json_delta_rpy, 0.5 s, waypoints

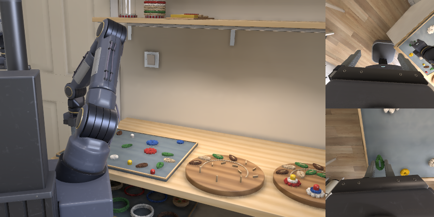R 413 -127 48, 0 0 -100, -55 -84 0, 26. L 431 113 290, 0 0 -100, 0 -100 0, 110. Base. Camera -940 -178 582, 93 -22 -28, -23 -97 2

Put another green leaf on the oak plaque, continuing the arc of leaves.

{"right": {"position": {"x": -56.3, "y": -110.1, "z": 40.0}, "rotation": {"roll": 0.0, "pitch": -0.3, "yaw": 0.3}, "grip": 0.18}, "left": {"position": {"x": -0.1, "y": -0.5, "z": 0.4}, "rotation": {"roll": 0.0, "pitch": -0.1, "yaw": 0.0}}}
